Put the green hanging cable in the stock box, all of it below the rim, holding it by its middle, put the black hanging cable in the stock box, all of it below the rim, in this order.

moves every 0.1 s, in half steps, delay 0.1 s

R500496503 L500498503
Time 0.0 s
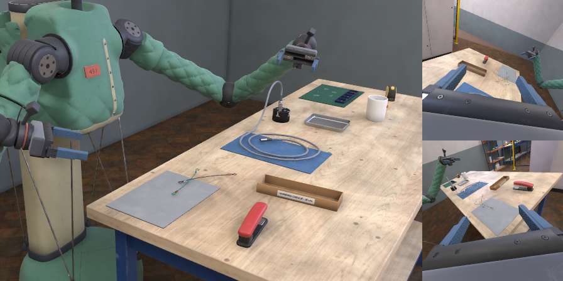C522 R422633554590529533533505406110e308708593 L573609688471513405405489528110e523676817

L488496494502500496500
L470492480504502492500
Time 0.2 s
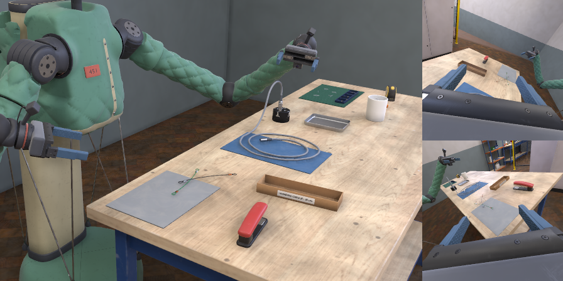C522 R422633554590529533533505406110e308708593 L573609688471513405405489528110e523676817

L448490462509506486500
L427490445511508479497
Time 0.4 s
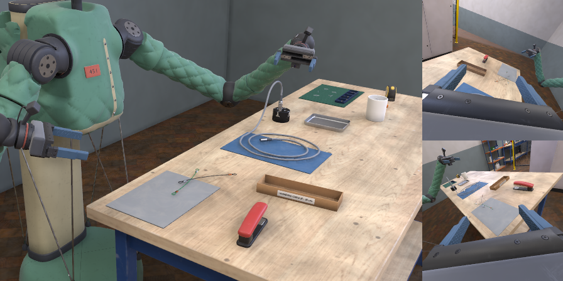C522 R422632554590529533533505406110e308708593 L569608685470516406405492529110e523675817

L416496436515508473500
L411504432517508469491
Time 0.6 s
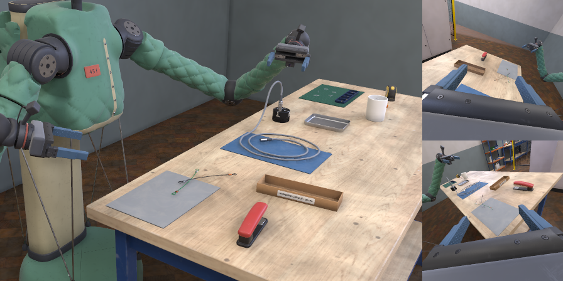C522 R422632554590529533533505406110e308708593 L561608679469523408405498532107e526673815

L413510433520510467500
L415518434522512466491
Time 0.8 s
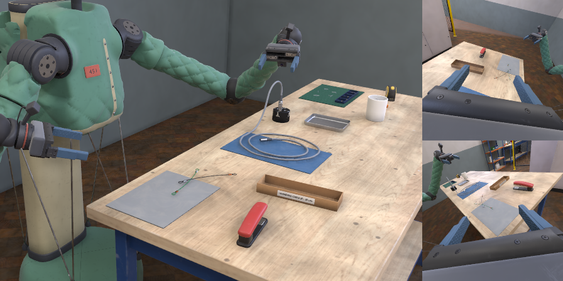C522 R422633554590529533533505406110e308708593 L555608673469530410406505534098e528669812

L419522436522512466500
L422530441519510465492
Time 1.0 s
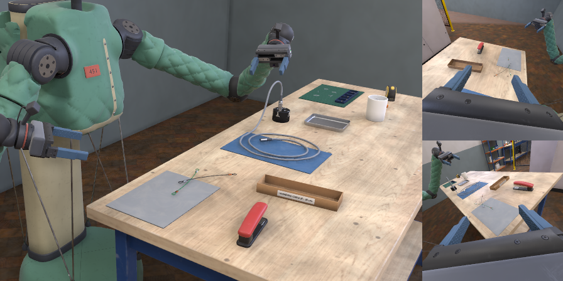C522 R422633554590529533533505406110e308708593 L544611664470543415409515539089e531665807

L426532446519510465500e519478440
R498496504 L429536446520510467491e518478438
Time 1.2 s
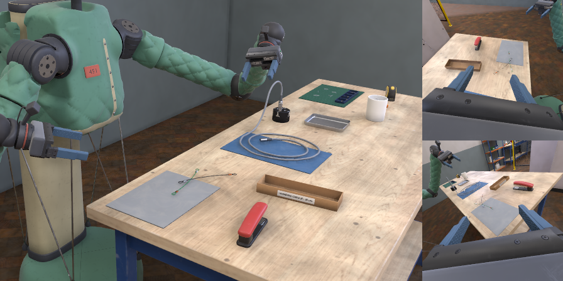C522 R422633554590529533533505406110e308708593 L536614658473552419413524544081e534662803

L433540448520510467500e517474434
L434544450522512466492
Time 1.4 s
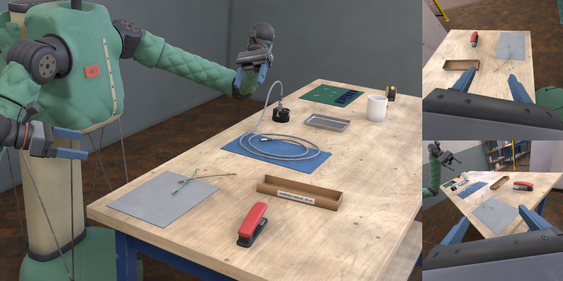C522 R422633554590529533533505406110e308708593 L529619652477561424418530549072e535660796

L435548451522512466500
L435550451519510465490
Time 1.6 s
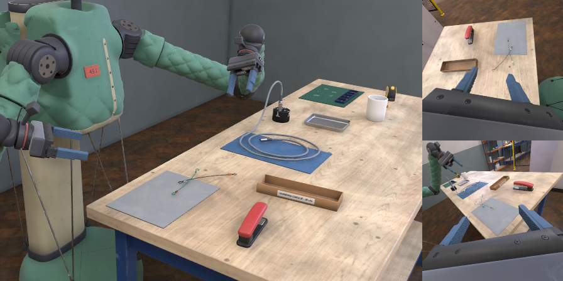C522 R422633554590529533533505406110e308708593 L522624646482569430425536555064e537657790

L435556451519510465500
L436558453520510467491
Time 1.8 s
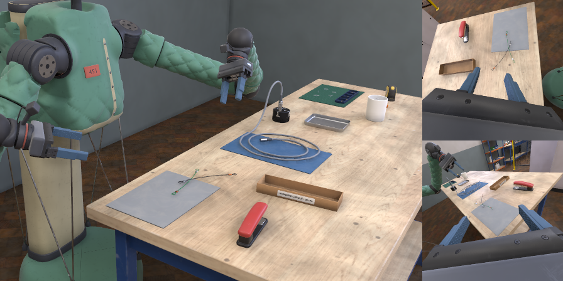C522 R422633554590529533533505406110e308708593 L516629641489576436431541560054e539654784

L435564451522510466500
L436566453520510467495
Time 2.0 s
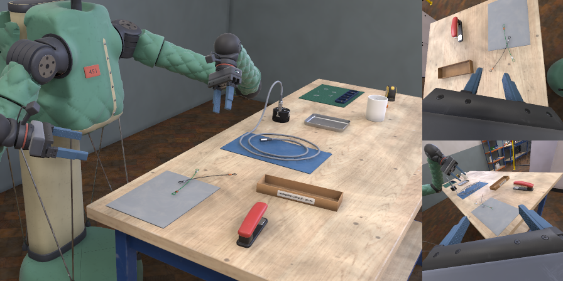C522 R422633554590529533533505406110e308708593 L510634637494580440437543564045e539652776

L438570452520510467500
L436576453519510468500
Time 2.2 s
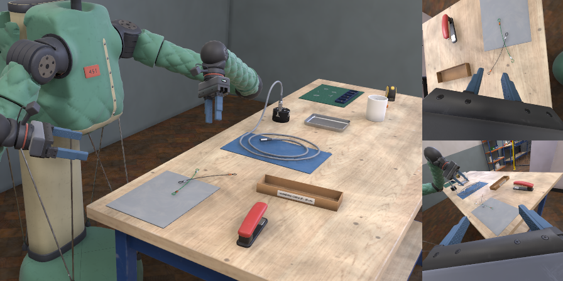C522 R422633554590529533533505406110e308708593 L502644630504585448447546571040e540650768

L442572457515510471500
L448568462513508475500
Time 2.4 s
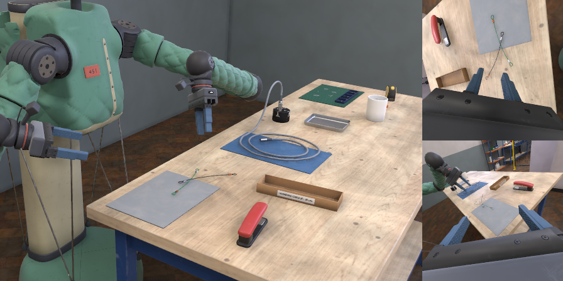C522 R422633554590529533533505406110e308708593 L496652625512588453455547576040e539648760

L460554470511506481500
L469540479507504487500
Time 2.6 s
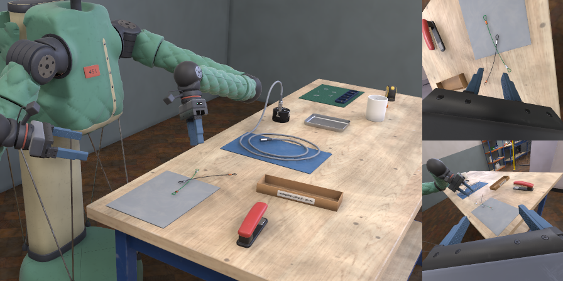C522 R422633554590529533533505406110e308708593 L491659621518588457461547579040e538648752

L481522489504502492500
hold
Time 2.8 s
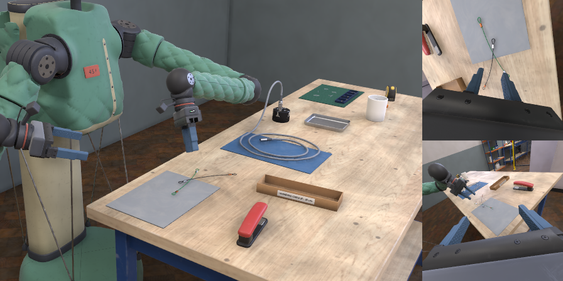C522 R422633554590529533533505406110e308708593 L488663619522589459464546581040e536648747

hold
hold
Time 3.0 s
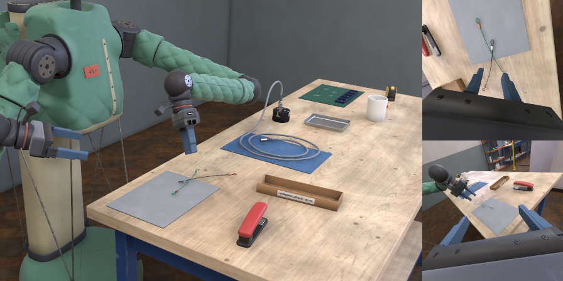C522 R422633554590529533533505406110e308708593 L488664618522589460464546581040e536648746

L497496502
hold
hold
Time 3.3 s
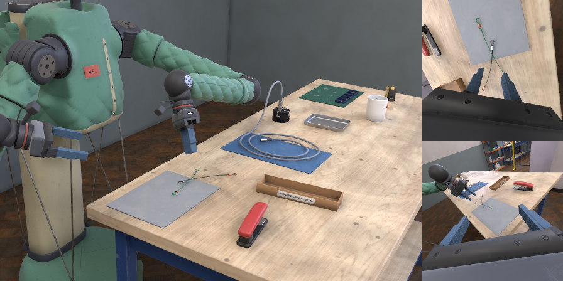C522 R422633554590529533533505406110e308708593 L488663618522589459464546581040e536648746

L498494504
hold
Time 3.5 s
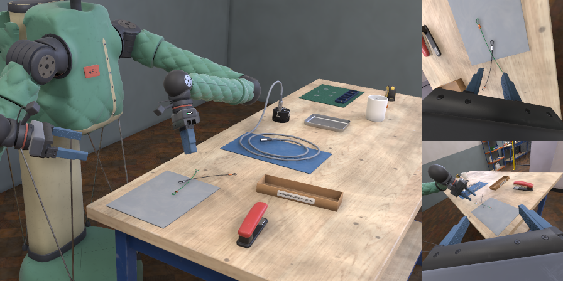C522 R422633554590529533533505406110e308708593 L488663618522589459464546581040e536648746

hold
hold
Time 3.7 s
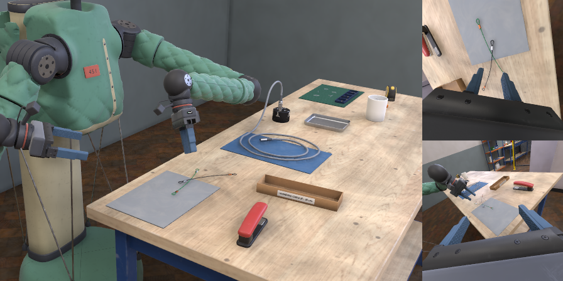C522 R422633554590529533533505406110e308708593 L488663619522589459464546581040e536648746

L510504500506500505497
L522514496514500509500e493506485
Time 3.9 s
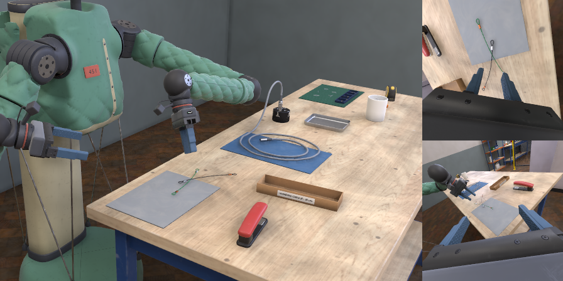C522 R422633554590529533533505406110e308708593 L488663619522589460464546581040e536648746

L533520490524500515500e492500473
L536526488531500517500e490498464
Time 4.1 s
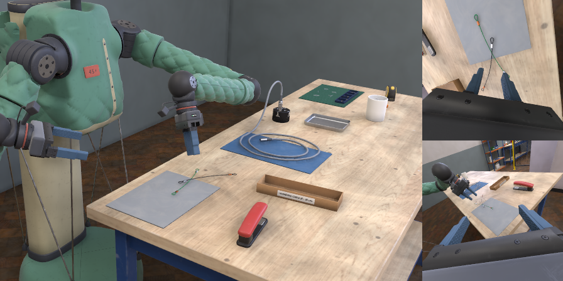C522 R422632554590529533533505406110e308708593 L490665618518592466462539584037e536648745

L537526489533500517491
L534530492533500517487
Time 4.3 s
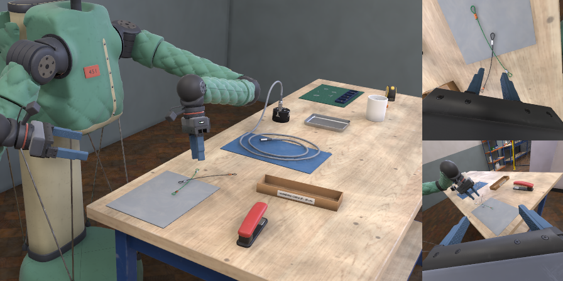C522 R422633554590529533533505406110e308708593 L495668616512597477460526588028e535647742

L528534494531498517500e492480460
L522540496527498515500e496470465
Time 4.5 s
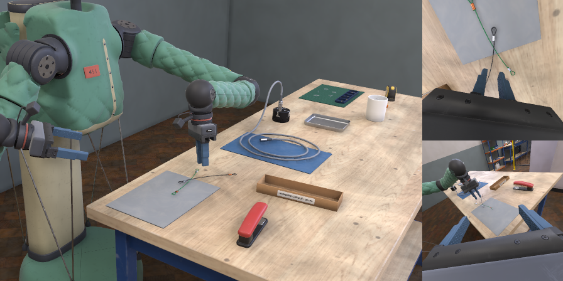C522 R422633554590529533533505406110e308708593 L498672615506599489459512590024e534647738

L513538497517500509500e496482475
L506536501508500504500
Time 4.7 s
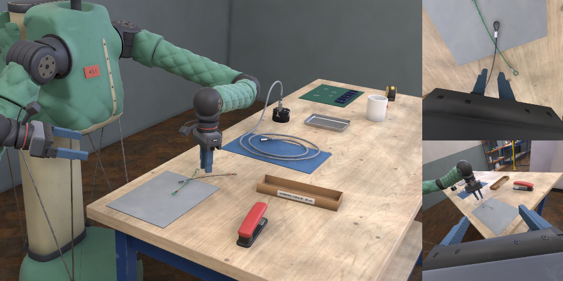C522 R422633554590529533533505406110e308708593 L500677614501600498458502591024e534643736

L502528503
L500516503
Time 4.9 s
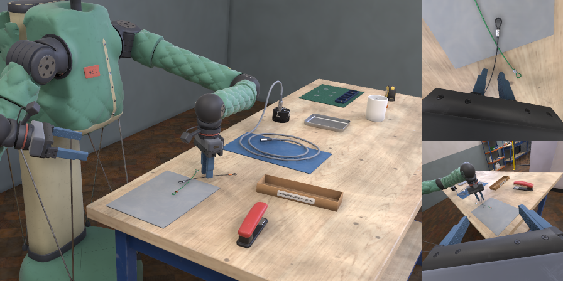C522 R422633554590529533533505406110e308708593 L501681614500600500458500591024e534643735

hold
hold
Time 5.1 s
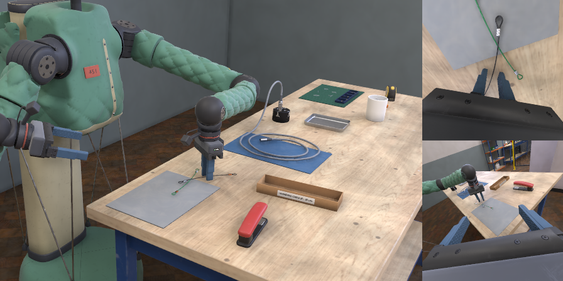C522 R422632554590529533533505406110e308708593 L501682614500600500458500591024e534644735

hold
L498502501500500500495
L498504501500500500476
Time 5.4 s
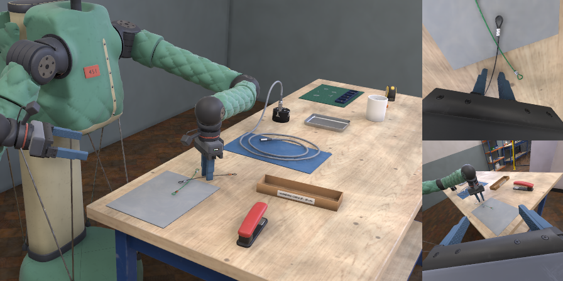C522 R422633554590529533533505406110e308708593 L501682614500600500458500591024e534644735

hold
hold
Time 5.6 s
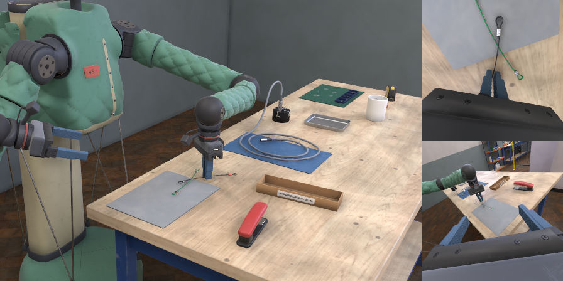C522 R421632554590529533533505406110e308708593 L501682614500600500458500591000e534644735

L500504503
hold
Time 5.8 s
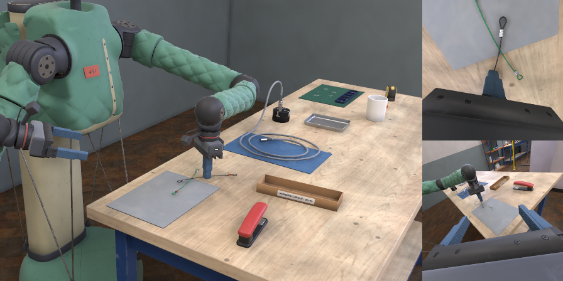C522 R422633554590529533533505406110e308708593 L501682614500600500458500591000e534644735

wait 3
R501498504 L500500503
R513502517494498502500 L500480503
R531506534488494507500 L502454503
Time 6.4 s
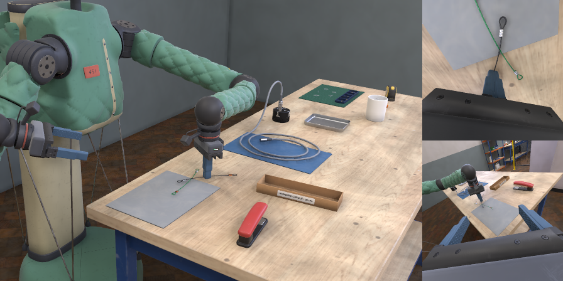C522 R422633554590529533533505406110e308708593 L501682614500600500458500591000e534644735

R547508552479492511500 L510418503498502501500e515426493
R556512563471490515494 L519398505496506501500e519410498
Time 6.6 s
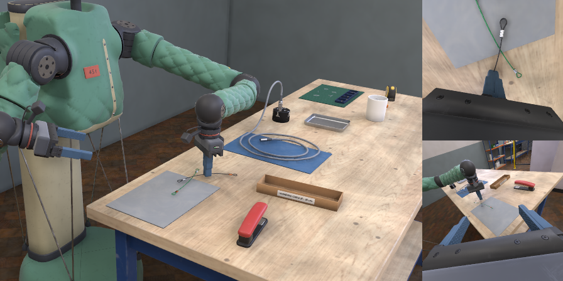C522 R425634557589532534535502406110e308707591 L501678614500600500458500591000e534642735

R557516567467488516500 L532386506492514499500
R554518564468486517485 L542392506490520500500
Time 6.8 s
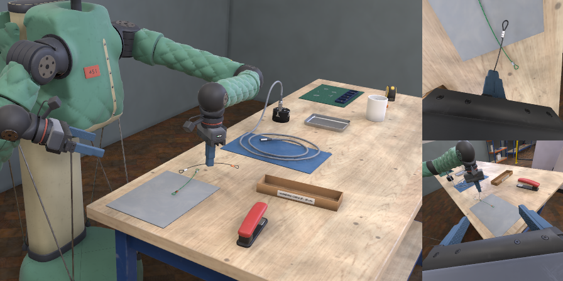C522 R431635563586540533538495408109e308704588 L503668614500600499460501591000e537632735

R555518561468486517500 L560396507486524501500
R554518557468486517491 L572406508486526501500
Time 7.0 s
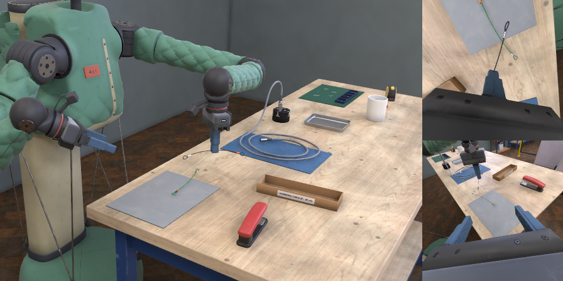C522 R437637570581549532543487411094e308699583 L507657615500600496466504594000e538626737

R551518557466488518500 L584418511483530501500
R549516554468488517491e526430435 L589430510483530501500
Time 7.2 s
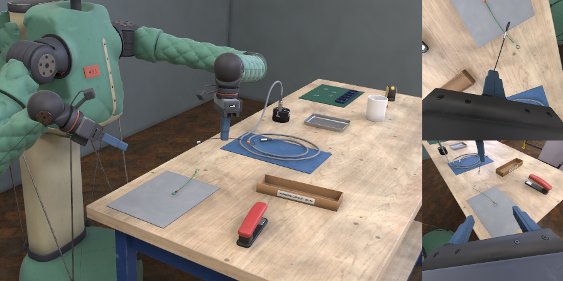C522 R443640575576557530549479415085e309692576 L515647615499600490475509596000e540622741

R547518555467486516500e537428436 L600438512482532499500
R549520554467486516492e545428438 L604448511482532499500
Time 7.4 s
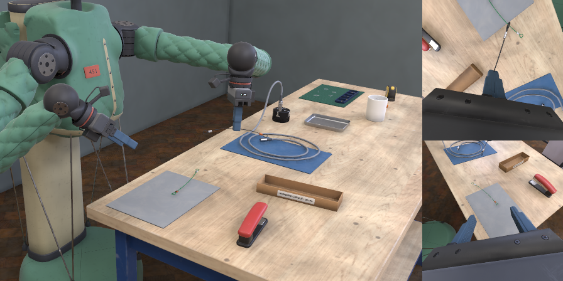C522 R448642581571565526553473420076e311685569 L524640616497599484486515598000e541619745

R547522552466486518500e557434439 L607458511480532500500
R543522550468488517490e583466457 L608468513482532499500
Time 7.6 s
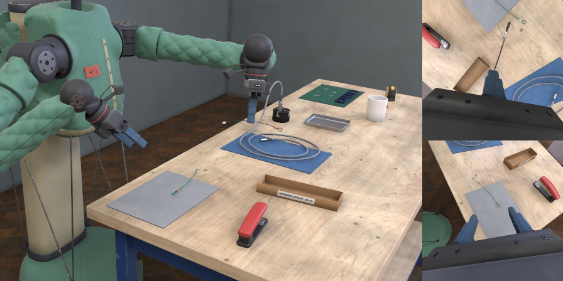C522 R453644586566572521559467427068e315677563 L535635617495598479497521598000e542618750

R544520552468488517500e603492469 L608474513482530499500
R547522552467486516491e614500478 L610480512482530499500
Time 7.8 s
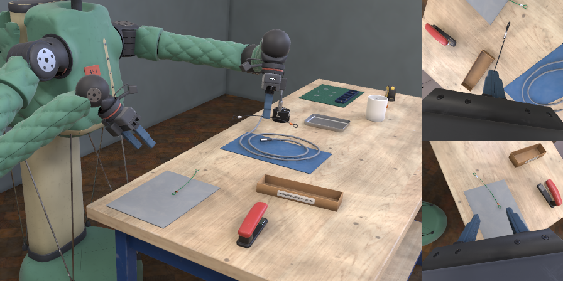C522 R458647591560578515565463434058e322672558 L546632618492596473509528596000e543618753

R550524555465486517500e623502484 L614484511482528499500
R551528557468486517491 L610492512484528499500
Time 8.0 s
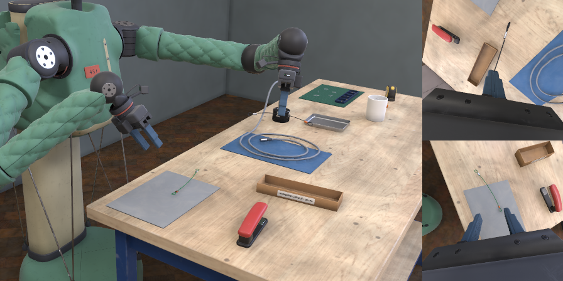C522 R463650596555583508570459441049e333671555 L558630619489594468519534592000e544618755

R551528557468488517500 L600494512487524500500
R552532558468488517500 L591498511489518499500
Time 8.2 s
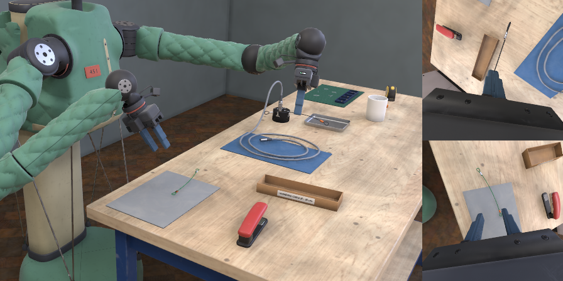C522 R468653601550587500575457450040e346672554 L569629619485592464528539588000e544618755

R552532561471488515500e617490501 L572498508490512497500
R548530556474490512500e597464491 L549500508493508498500
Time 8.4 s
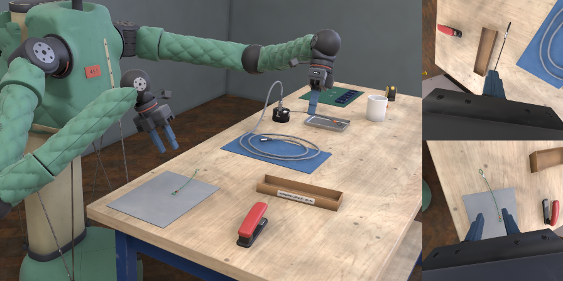C522 R474657607544589492580457458040e359673554 L579629620482591462534542584000e543618753

R534522542482492509500e566454487 L521498504
R523516530488494507500e547460489
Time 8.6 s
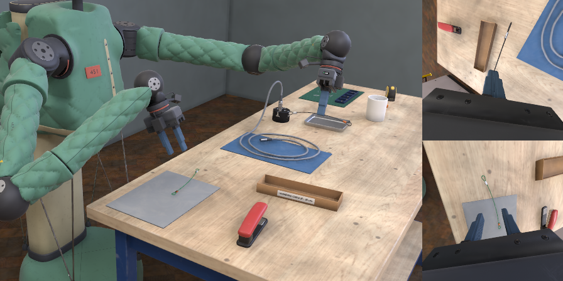C522 R479660613540590485583457465040e369669553 L585630621481590460537544582000e543618752

R513508517e526478495 L496496501500500500500
hold
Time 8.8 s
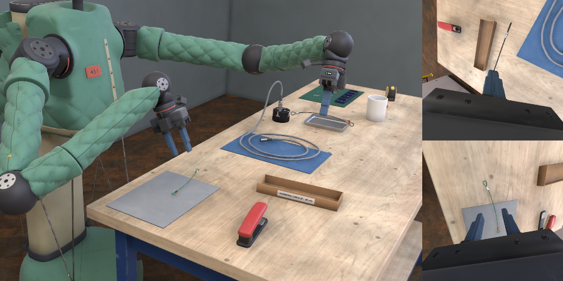C522 R482663616538591481585458469040e374664552 L586630621481590460537544582000e543618752

L500496503
hold
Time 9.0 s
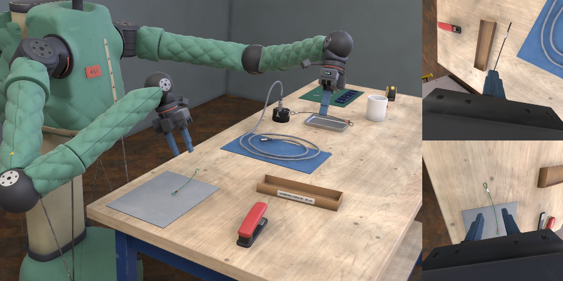C522 R483663617538591481586458470040e376663552 L586630621481590460537544582000e543618752

hold
hold
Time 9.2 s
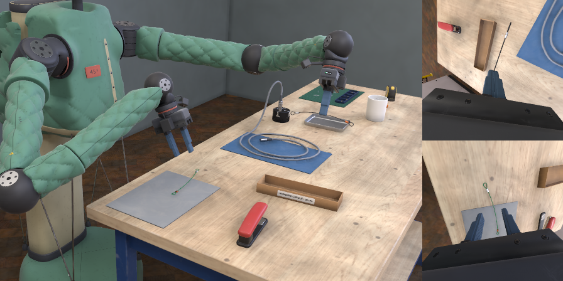C522 R483663617538591481586458470040e375663552 L586629621481590460537544582000e543618752

R498494504
R499492506
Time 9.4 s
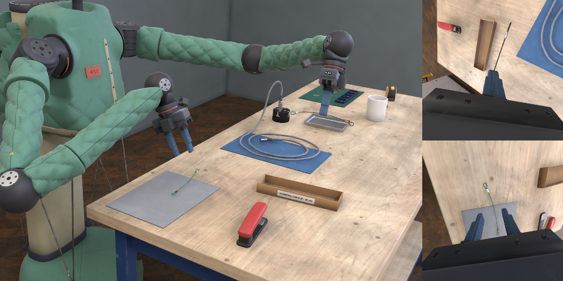C522 R483663617538591481586458470040e375663552 L586629621481590460537544582000e543618752

R499494506
hold
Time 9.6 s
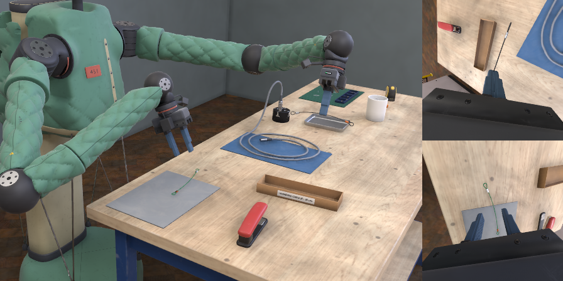C522 R483663617538591481586458470040e376663552 L586630621481590460537544582000e543618752

hold
hold
R501504492502500506497e500480493
